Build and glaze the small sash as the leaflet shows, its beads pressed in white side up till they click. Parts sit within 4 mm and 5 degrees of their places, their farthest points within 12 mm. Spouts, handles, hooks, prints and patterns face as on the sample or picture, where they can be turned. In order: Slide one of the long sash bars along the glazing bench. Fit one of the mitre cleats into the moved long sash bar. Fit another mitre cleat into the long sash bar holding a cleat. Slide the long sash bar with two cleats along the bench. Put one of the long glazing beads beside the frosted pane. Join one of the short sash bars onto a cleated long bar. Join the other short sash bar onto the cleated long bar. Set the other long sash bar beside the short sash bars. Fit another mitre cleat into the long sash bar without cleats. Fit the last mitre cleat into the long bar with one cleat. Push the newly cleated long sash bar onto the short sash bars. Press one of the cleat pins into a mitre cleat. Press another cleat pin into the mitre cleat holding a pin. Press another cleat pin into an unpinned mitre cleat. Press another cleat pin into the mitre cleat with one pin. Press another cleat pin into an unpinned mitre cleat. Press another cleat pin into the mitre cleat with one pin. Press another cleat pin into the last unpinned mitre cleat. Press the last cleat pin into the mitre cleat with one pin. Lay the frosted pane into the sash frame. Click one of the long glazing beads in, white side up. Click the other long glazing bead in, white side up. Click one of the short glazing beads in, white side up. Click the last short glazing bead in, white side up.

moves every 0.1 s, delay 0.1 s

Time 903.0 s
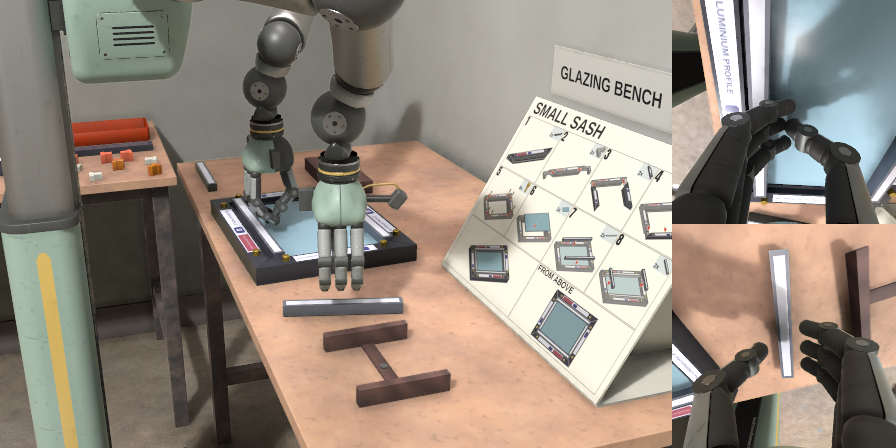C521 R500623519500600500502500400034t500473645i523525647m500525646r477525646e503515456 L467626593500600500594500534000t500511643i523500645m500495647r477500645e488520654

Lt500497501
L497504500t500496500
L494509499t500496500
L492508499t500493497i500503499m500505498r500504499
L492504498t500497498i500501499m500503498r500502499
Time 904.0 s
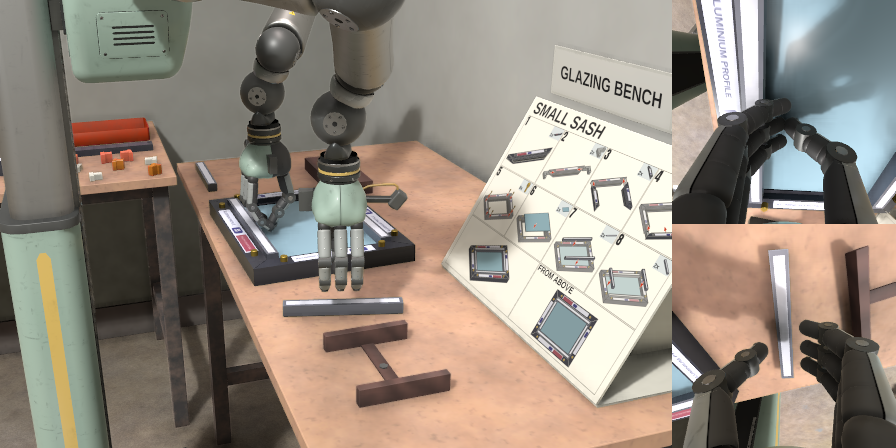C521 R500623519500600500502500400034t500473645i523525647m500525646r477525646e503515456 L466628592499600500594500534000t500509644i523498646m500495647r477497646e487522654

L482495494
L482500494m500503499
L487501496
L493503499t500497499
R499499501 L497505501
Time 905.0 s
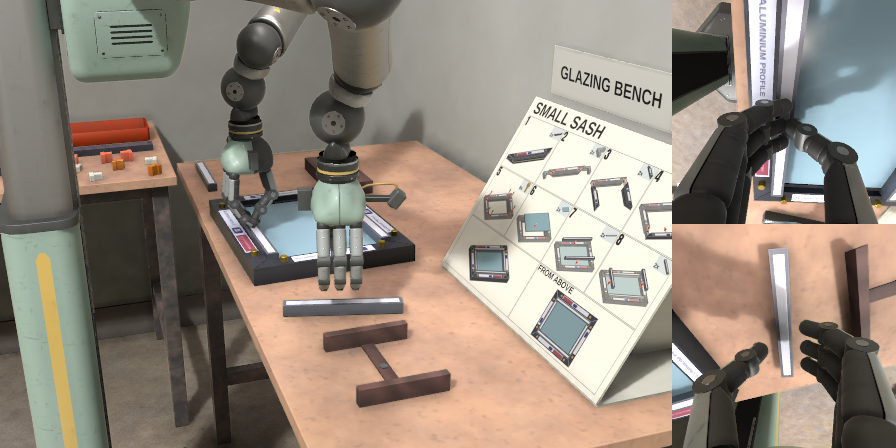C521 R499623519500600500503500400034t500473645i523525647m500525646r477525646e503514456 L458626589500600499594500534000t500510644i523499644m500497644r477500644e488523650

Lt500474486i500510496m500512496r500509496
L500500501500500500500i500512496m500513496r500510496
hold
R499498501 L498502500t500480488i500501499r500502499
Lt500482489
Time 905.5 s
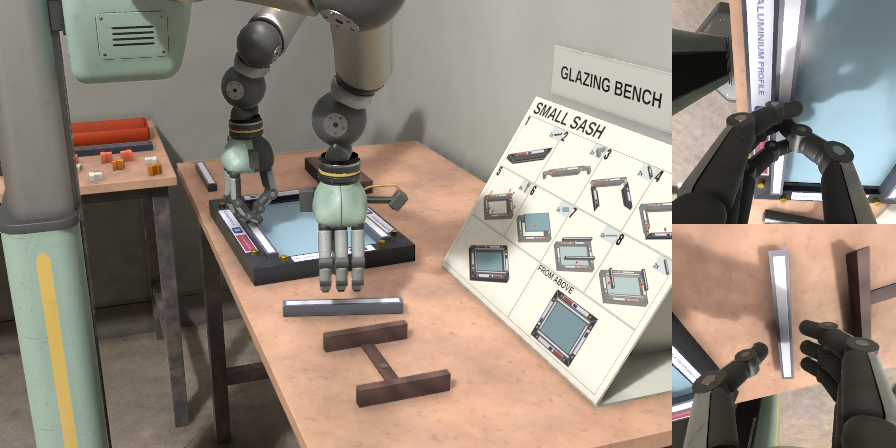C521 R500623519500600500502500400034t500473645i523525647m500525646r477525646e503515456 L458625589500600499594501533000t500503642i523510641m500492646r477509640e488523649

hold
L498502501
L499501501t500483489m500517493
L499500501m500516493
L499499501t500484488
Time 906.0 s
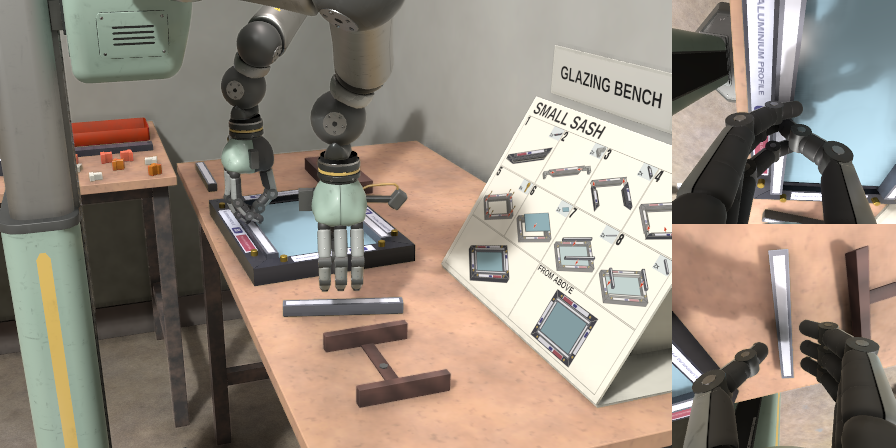C521 R500623519500600500502500400034t500473645i523525647m500525646r477525646e503515456 L458625589500600499594500534000t500503642i523509640m500492647r477509640e488523649

L499498501t500488490i500497501m500512494r500496501
L499495500t500504498i500485505m500500499r500484505
R500505500 L500494505t500522503i500472506m500487500r500477506
R503516500499501499500 L502496514t500526504i500476504m500483500r500475504
R503522500 L505497528t500522504i500482502m500484501r500482502
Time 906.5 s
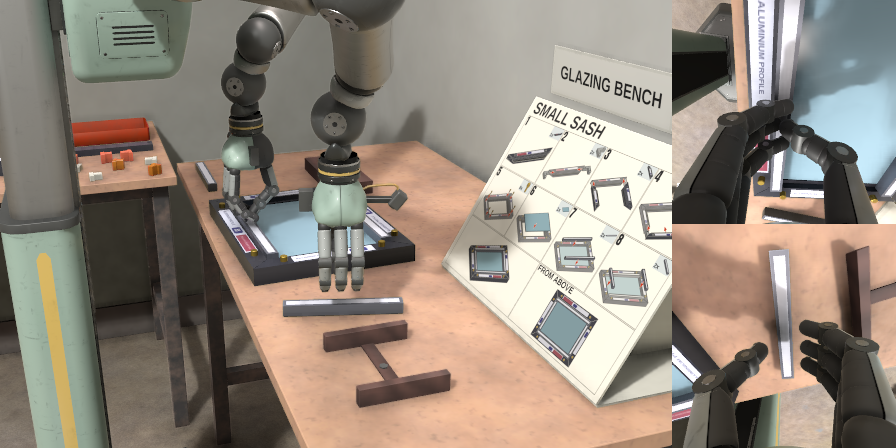C521 R500624519500600500503500400034t500473645i523525647m500525646r477525646e503515456 L458624590500600499594500534001t500507641i523496644m500489647r477496644e488521650

R502520501499501500500e502514504 L508496542i500488501r500486501
R500513501t500503500i500497500m500498500r500497500e498514501 L509496550500501500500t500506501
R498506501t500505500i500495500m500496500r500496500e499506499 L509496551t500502500i500496500m500499499
Ri500495500 L507495551500501500500
R499500500t500505500i500495500m500496500r500496500 L505495552t500499500m500501499
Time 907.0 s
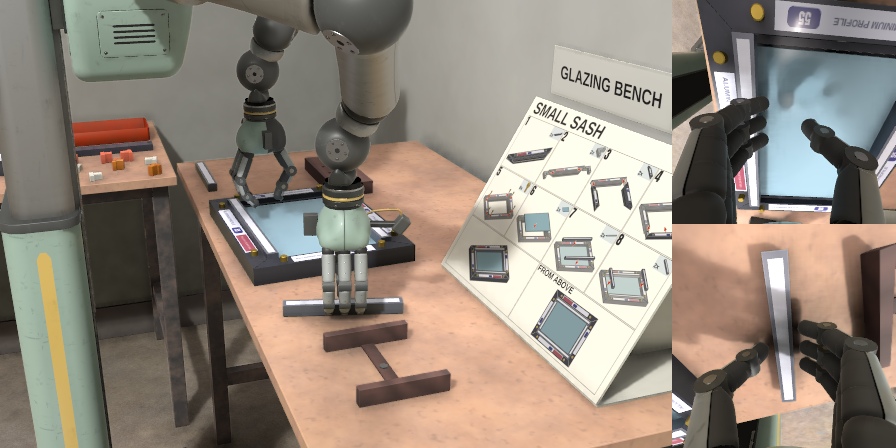C521 R501633519500600498501498400031t500475645i523522647m500524646r477523646e504521458 L463622612500600499594500533037t500528644i523475647m500473647r477476647e478515676

R499501500t500505500i500495500m500496500r500496500 L501496551500501500500m500501500e449495552
Rt500505500i500495500m500496500r500496500 L495496551e441501550
R499500501t500505500i500495500m500496500r500496500 L489497551m500501500e434506544
Rt500499500i500499500m500496501r500496501 L483498550
Rt500499500m500496501r500501501 L476499547
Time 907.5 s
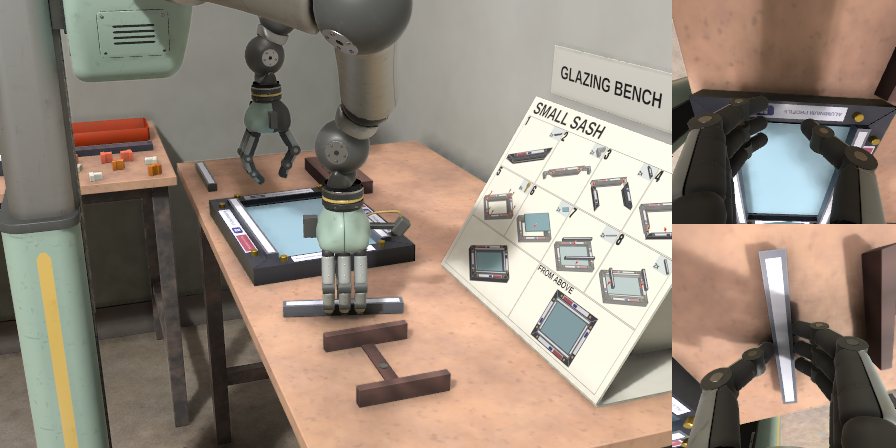C521 R501633519500600499501499400019t500481645i523516647m500518646r477518646e504521458 L463620640500600499595500531035t500527644i523475646m500474647r477475647e448513704

Rt500505499i500497499m500499500r500499500 L471498543500501500500e425503522
Rt500514495i500493498m500497498r500495498 L467499540e421505516
Rt500521491i500489496m500493496r500490496 L464500540e421501508
Rt500521490i500488496m500490496r500489496 L464500537
Ri500487495 L463500536
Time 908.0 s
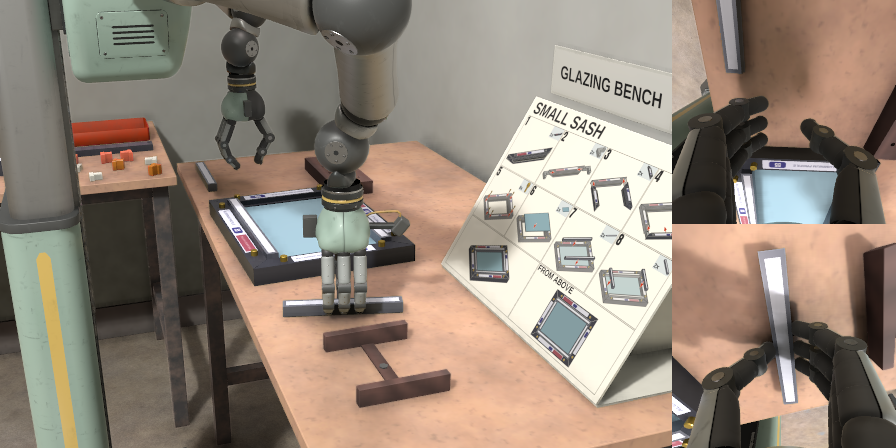C521 R501633519500600498501498400016t500483645i523516647m500517646r477517647e504521458 L448619664500600499595500531035t500527644i523475646m500475646r477475647e405513715

Rr500489496 L462500535
L462500535
L466504532
L473509527
L482513518
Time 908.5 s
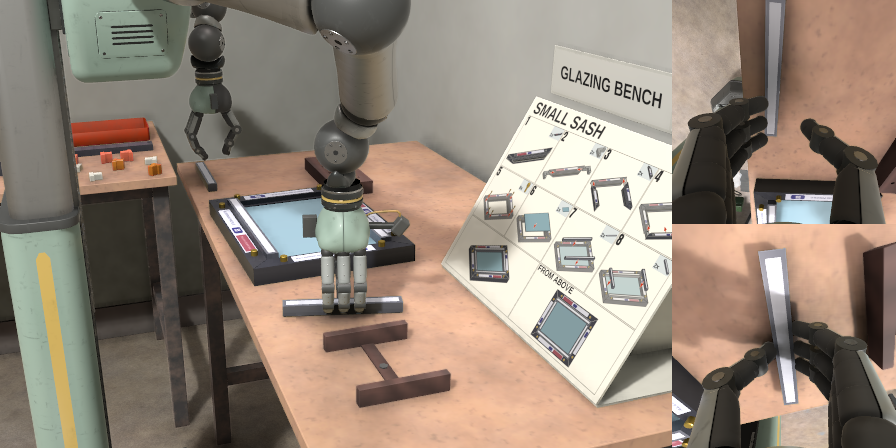C521 R501633519501600499501499400015t500484644i523515647m500516646r477517647e504521458 L428620684500600500595500531035t500527644i523475646m500475646r477475647e367513706

L491514508
L497510502
hold
hold
hold
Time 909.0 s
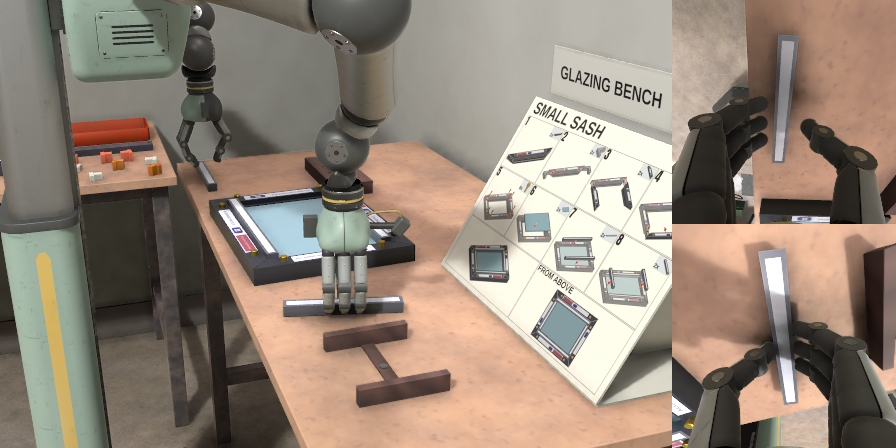C521 R501633519500600498501498400015t500484644i523515647m500516646r477517647e504521458 L423626689500600500595500531035t500527644i523475646m500475646r477475647e363512704

hold
hold
R500500498 L500500499
hold
hold
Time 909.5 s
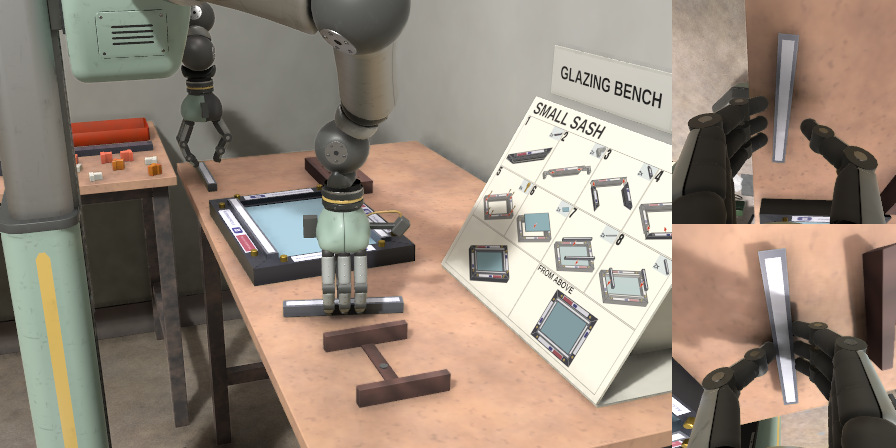C521 R501633519501600499501498400015t500484644i523515647m500516646r477517647e504521458 L423626689500600500595500531035t500527644i523475646m500475646r477475647e363512704

hold
R499498499
R499494499
R500487500t500519492m500489496
R500480501
R498473506500498500500
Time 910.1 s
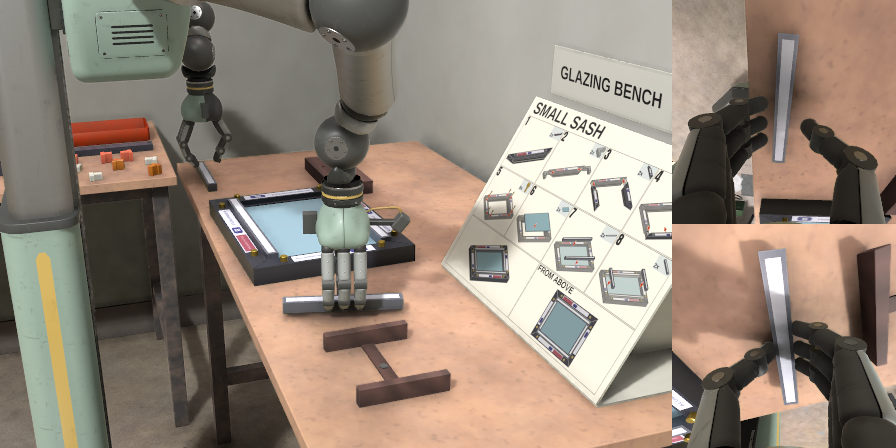C521 R501631519501600499501499400015t500484644i523515647m500516646r477517647e503520457 L423626689500600500595500531035t500527644i523475646m500475646r477475647e363512704

R496471515500496500500
R494479530500494500500
R493491542500492500500
R492498549500490500500e536503558
R491500550500489501500e532502561
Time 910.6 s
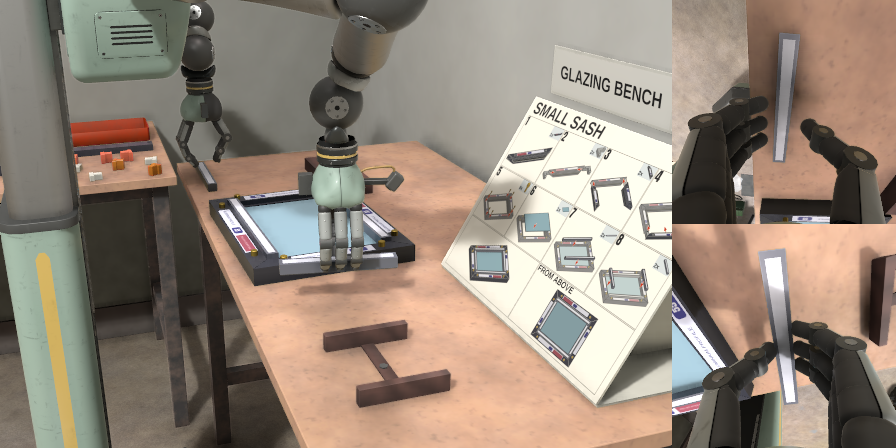C521 R499619531501600499510499400015t500484644i523515647m500516646r477517647e512517468 L423626689500600500595500531035t500527644i523475646m500475646r477475647e363512704

R491500550501489501500 L499499499
R491500548501490500500
R492500541501491500500
R493500532501493500500
R495500521501495500500e504498527
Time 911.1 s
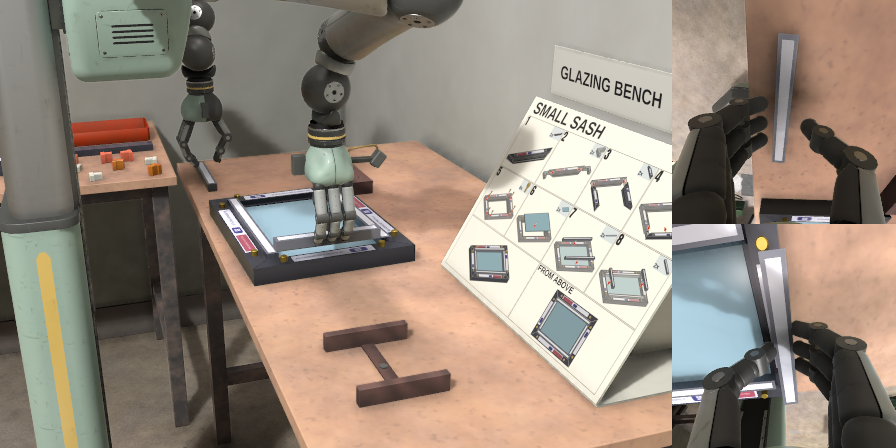C521 R495620560500600500530500405015t500484644i523515647m500516646r477517647e525520502 L423626689500600500595500531035t500527644i523475646m500475646r477475647e363512704

R497499512501497500500e503492518
R499499504e500495510
Re500498502
hold
R500499499500500500500
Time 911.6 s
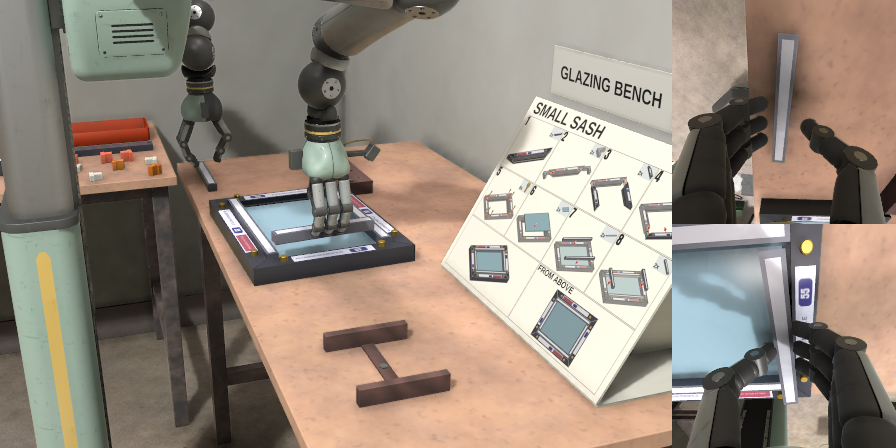C521 R494620565500600500534500406015t500484644i523515647m500516646r477517647e526518507 L423626689500600500595500531035t500527644i523475646m500475646r477475647e363512704

hold
hold
R502500501501501498500
R504502504501502496500
R503507503501502495500
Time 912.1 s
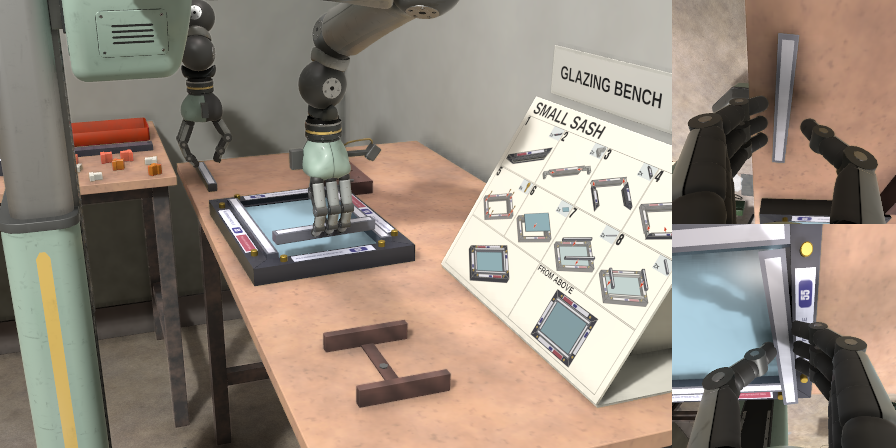C521 R495620565501600500533500406015t500484644i523515647m500516646r477517647e526518508 L423626689500600500595500531035t500527644i523475646m500475646r477475647e363512704

R502510501500502496500
R498507499500501498500
R494503498500500500500
R496503498499500503500
R500505499499500505500
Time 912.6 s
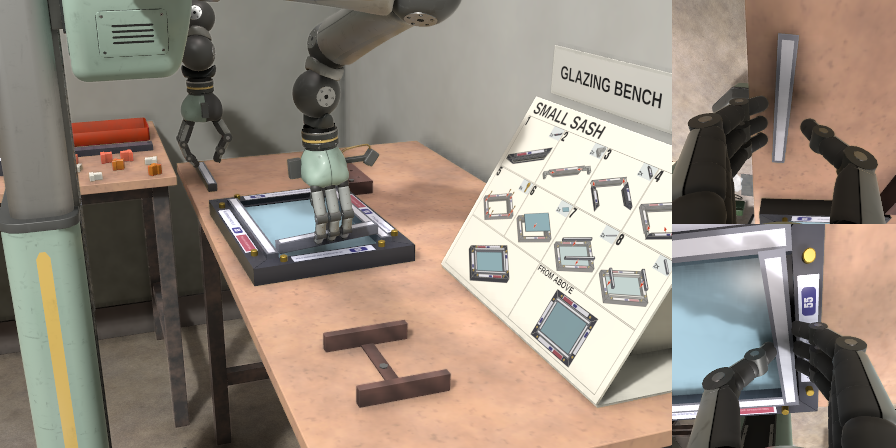C521 R495623566506600500531499405015t500484644i523515647m500516646r477517647e526521511 L423626689500600500595500531035t500527644i523475646m500475646r477475647e363512704

R501506499499500504500
R501506498
R501504497
R501501495
hold
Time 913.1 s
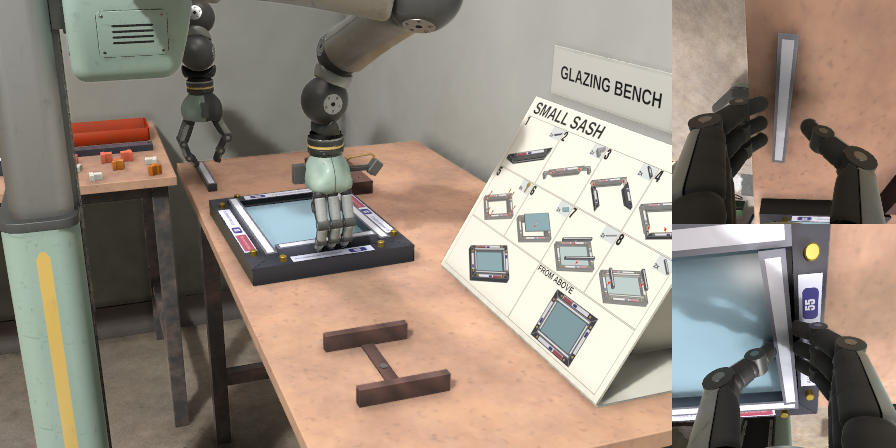C521 R495627566501600499531498405015t500484644i523515647m500516646r477517647e525522510 L423626689500600500595500531035t500527644i523475646m500475646r477475647e363512704

hold
hold
Rt500510497i500493498m500494498r500495499
R500498499t500501500i500499500m500499500r500499500
Rt500499500i500501500m500501500r500501500
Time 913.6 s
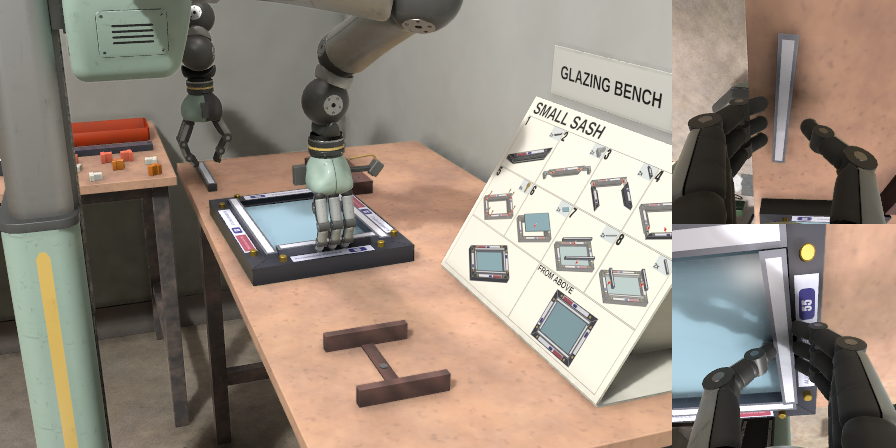C521 R496627565501600499531499405016t500483645i523516647m500516646r477517647e525522509 L423626689500600500595500531035t500527644i523475646m500475646r477475647e363512704

hold
Rt500500499i500501499m500501499r500501499
R499499499t500500499i500501500m500501500r500501500
R499495498t500498499i500502500m500502500r500502500
R500491498t500499500i500498500m500499501r500499500
R500493498i500495500m500496500r500495500
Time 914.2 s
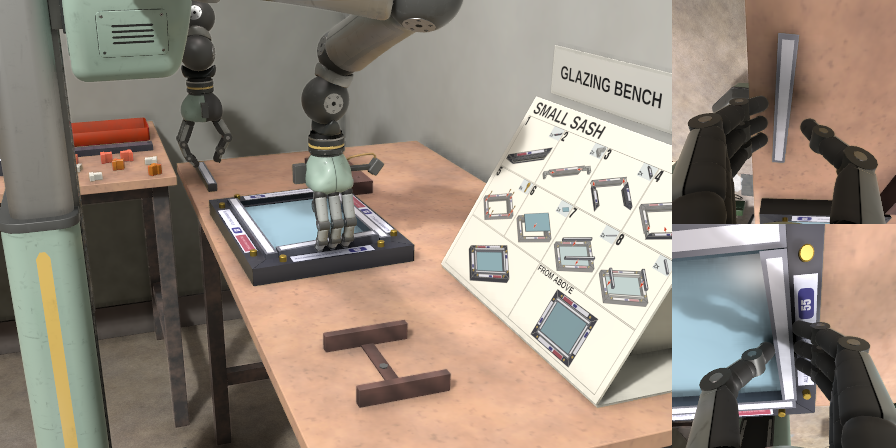C521 R496626565501600499531499405020t500481644i523518647m500518646r477519647e525522508 L423626689500600500595500531035t500527644i523475646m500475646r477475647e363512704

R500497499t500499501r500495500
Ri500495500m500495500r500495500
R499500499i500494500m500495500r500495500
R499501498i500494500m500495500r500495500
R499502498i500494500m500495500r500495500
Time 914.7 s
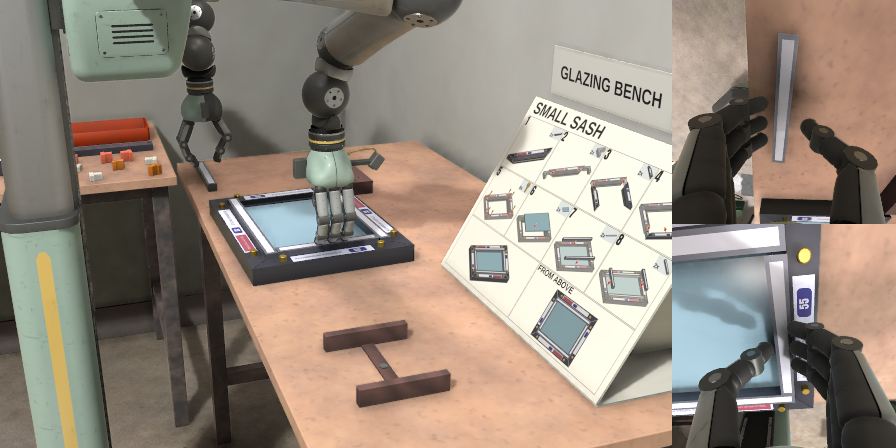C521 R496624565501600499531499405016t500479645i523512647m500513647r477513647e526521508 L423626689500600500595500531035t500527644i523475646m500475646r477475647e363512704

R500504498i500494500m500495500r500495500
R500506499m500495500r500495500
R499508499t500501500i500499500m500498500r500498500
R499511499t500511496i500495498m500496498r500496498
R499514499t500521491i500492496m500492496r500492496
